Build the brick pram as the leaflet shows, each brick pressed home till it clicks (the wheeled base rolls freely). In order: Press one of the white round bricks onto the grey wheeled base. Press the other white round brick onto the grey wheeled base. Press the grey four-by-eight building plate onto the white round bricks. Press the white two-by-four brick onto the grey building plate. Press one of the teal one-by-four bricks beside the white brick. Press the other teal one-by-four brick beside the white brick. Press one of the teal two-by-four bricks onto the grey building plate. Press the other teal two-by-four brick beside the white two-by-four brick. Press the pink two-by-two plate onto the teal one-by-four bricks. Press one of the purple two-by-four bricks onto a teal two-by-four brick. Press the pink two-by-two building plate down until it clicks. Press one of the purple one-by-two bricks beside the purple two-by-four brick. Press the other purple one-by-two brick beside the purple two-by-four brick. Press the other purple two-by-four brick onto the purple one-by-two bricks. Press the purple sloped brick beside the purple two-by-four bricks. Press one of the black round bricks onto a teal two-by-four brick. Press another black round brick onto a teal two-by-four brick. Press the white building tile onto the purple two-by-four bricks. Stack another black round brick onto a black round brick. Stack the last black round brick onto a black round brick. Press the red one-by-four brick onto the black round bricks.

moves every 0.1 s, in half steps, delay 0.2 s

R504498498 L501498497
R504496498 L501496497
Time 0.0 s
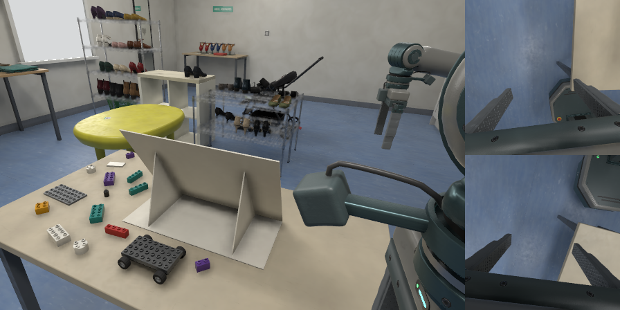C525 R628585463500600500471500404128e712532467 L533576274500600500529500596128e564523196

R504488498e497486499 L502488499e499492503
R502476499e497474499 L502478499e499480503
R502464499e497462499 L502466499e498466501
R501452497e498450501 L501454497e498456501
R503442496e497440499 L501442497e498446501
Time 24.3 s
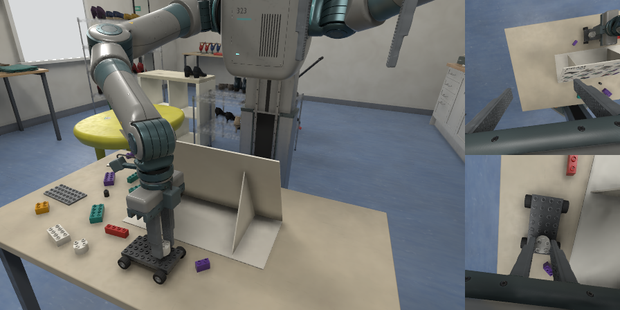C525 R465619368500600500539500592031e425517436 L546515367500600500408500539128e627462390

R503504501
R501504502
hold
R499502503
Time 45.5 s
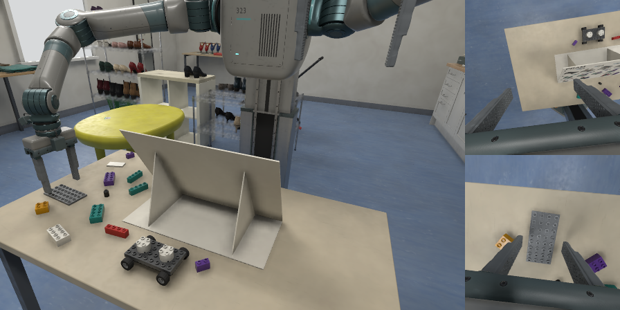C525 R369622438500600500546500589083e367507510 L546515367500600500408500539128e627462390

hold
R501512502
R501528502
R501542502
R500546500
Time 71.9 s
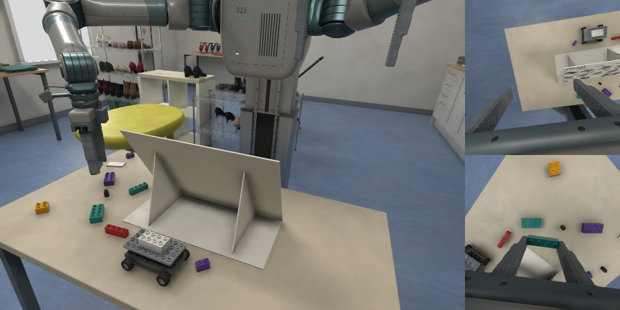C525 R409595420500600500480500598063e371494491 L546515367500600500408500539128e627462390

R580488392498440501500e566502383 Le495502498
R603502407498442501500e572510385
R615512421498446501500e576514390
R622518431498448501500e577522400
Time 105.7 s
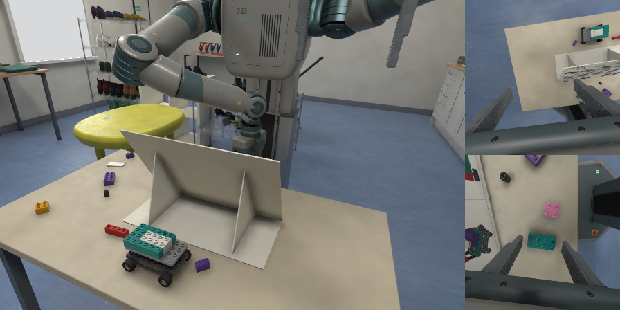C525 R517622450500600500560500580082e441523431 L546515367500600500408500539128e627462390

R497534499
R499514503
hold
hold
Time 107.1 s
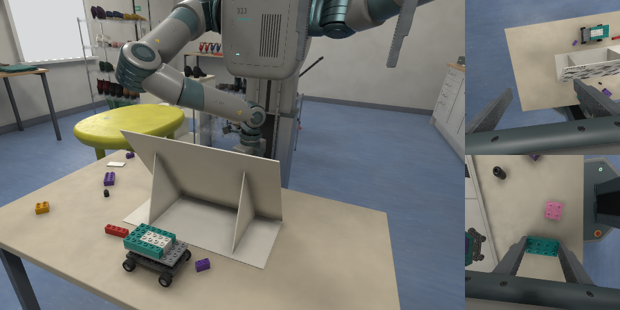C525 R517629449500600500560500580063e442528432 L546515367500600500408500539128e627462390

R498352505502498499500e486390476
R498348505502496499500
R497348504
R499346503500494500500
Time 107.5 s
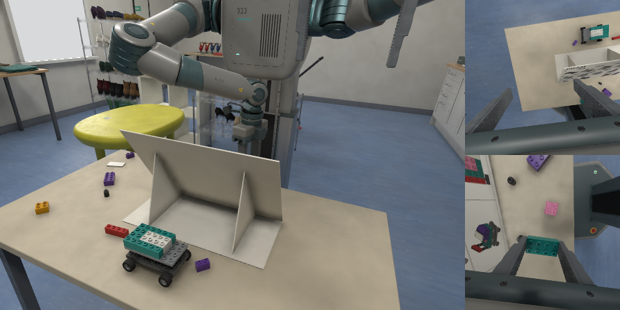C525 R517610449500600499560500580063e440517429 L546515367500600500408500539128e627462390

R499346503
R499346503501494502500
R497348504
R498348501501494502500
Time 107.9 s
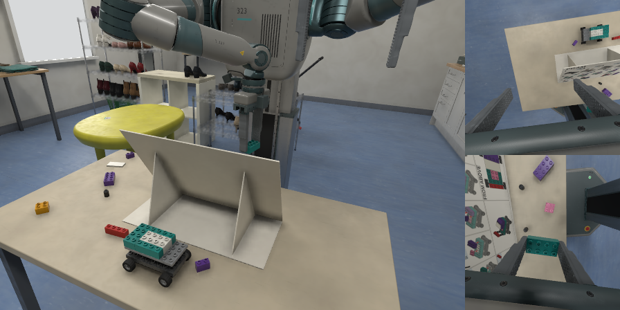C525 R517589449501600499558500581063e439498427 L546515367500600500408500539128e627462390

R494348496
R485358474500494500500
R470372450502494499500
R452400419502494499500
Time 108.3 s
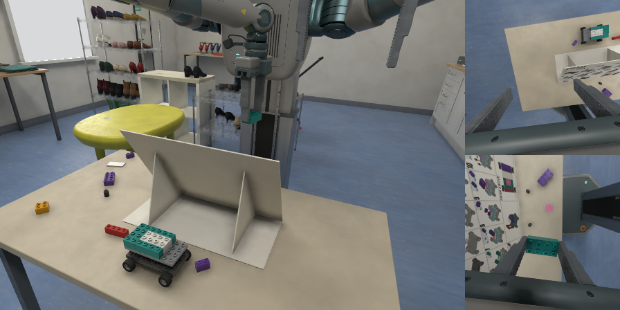C525 R517565449500600499556501583063e437479428 L546515367500600500408500539128e627462390

R440428396502494499500
R432456380500494500500
R429476373e439506531
R428488371498496501500e452510524
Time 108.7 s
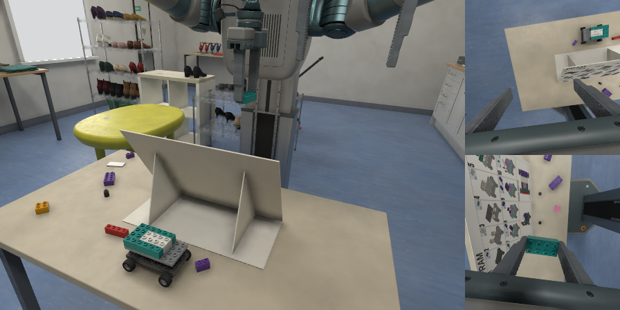C525 R510546436500600501553499585063e427468434 L546515367500600500408500539128e627462390

R428496371498496501500
R427498369498494501500
R424500368
R424500368496496502500
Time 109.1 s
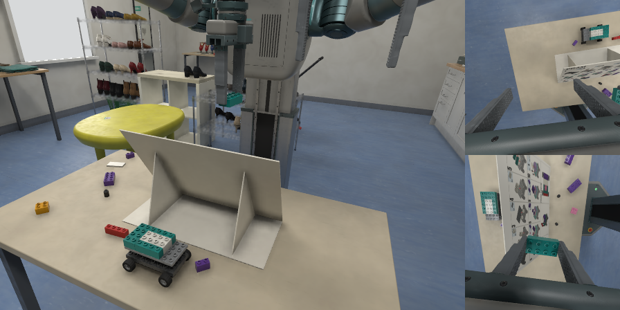C525 R500544417500600501551499586063e419469439 L546515367500600500408500539128e627462390

R424500368496496502500
R427500369496494502500e507518492
R427504369e516518487
R429520374498494501500e526526480
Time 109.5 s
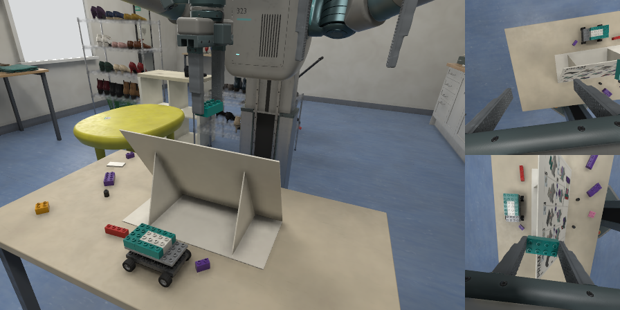C525 R487544394500600501548499588063e416473439 L546515367500600500408500539128e627462390

R433544381498494501500e532542475
R446578402e530558476
R458608425496494502500e527572477
R472632454496494502500e523582479
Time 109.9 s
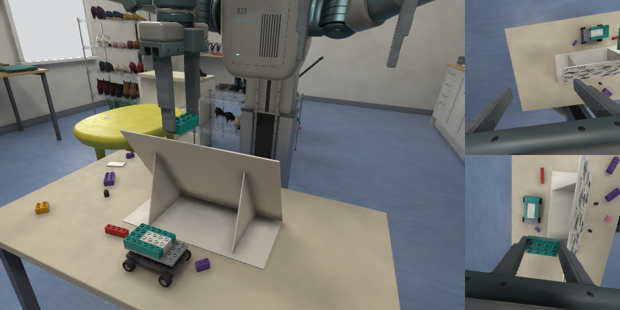C525 R478546376500600502545498589063e419476437 L546515367500600500408500539128e627462390

R482644473496494502500
R492650488
R498652496498494501500
R501652502e521596496
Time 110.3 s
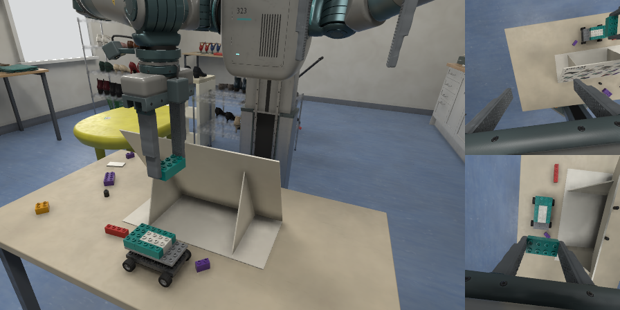C525 R472568365500600501543499591063e422488434 L546515367500600500408500539128e627462390

R501650502497494499500e521588498
R499640503
R499624503
R500590504
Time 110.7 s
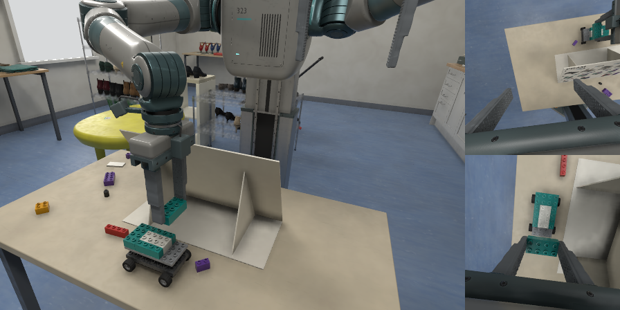C525 R472592365500600501540499592063e425502433 L546515367500600500408500539128e627462390

R500558504
hold
hold
R499502503500500500500
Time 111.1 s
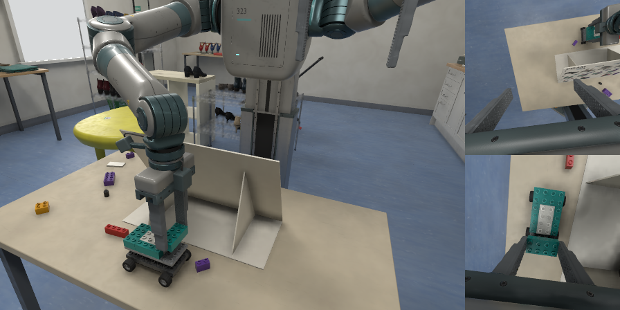C525 R472607365500600500539500592063e428513433 L546515367500600500408500539128e627462390

hold
hold
hold
R499510503
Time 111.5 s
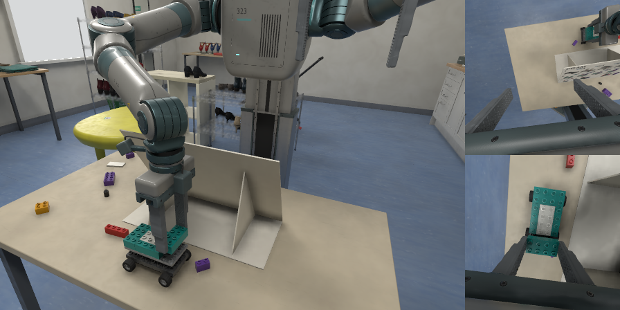C525 R472608365500600500539500592063e428514433 L546515367500600500408500539128e627462390

R499522503500498500500
R497530504
R497528504
R496520502
R497512504
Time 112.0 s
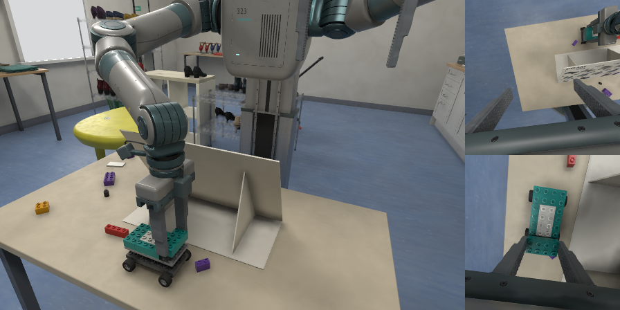C525 R472611365500600500539500592063e429516433 L546515367500600500408500539128e627462390

R497506504
R499504503
R499506503
R499510503
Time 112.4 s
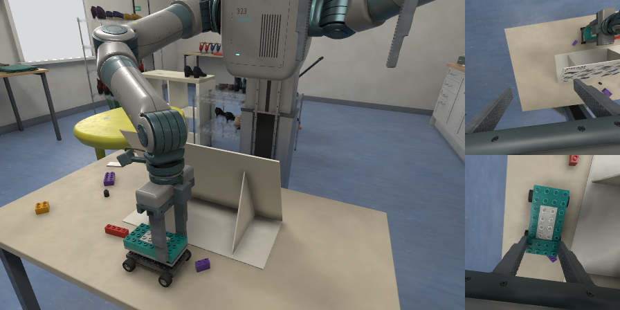C525 R471614365500600500538500592063e429517434 L546515367500600500408500539128e627462390

R499512503
R499518503
R499520503
R497524504
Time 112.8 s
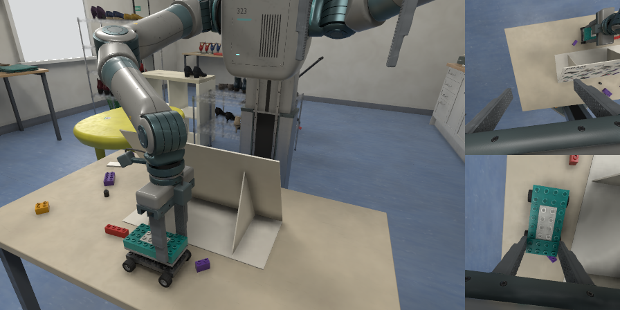C525 R471614365500600500538500592063e430518434 L546515367500600500408500539128e627462390

hold
hold
hold
hold
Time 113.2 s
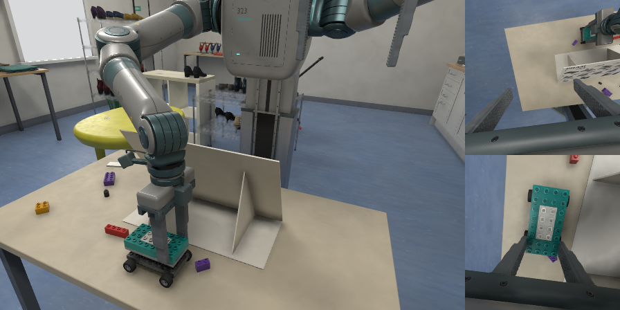C525 R472614364500600500538500592063e430519434 L546515368500600500408500539128e627462390

hold
R497508504
R499500503
R499498503
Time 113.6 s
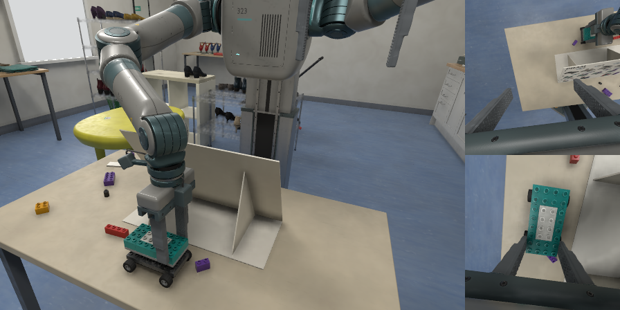C525 R472615364500600500538500592063e431519434 L546515368500600500408500539128e627462390

R499496503500500500511
hold
hold
hold
